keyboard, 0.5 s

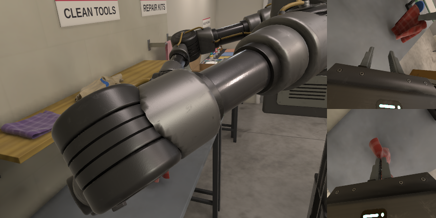R -72 474 805, -39 87 29, 69 7 72, 4. L -161 484 561, 0 67 74, 90 -32 29, 39. Base. Camera 637, -3 38 92, 100 8 0

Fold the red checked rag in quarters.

R> d19 r37 w10 z2
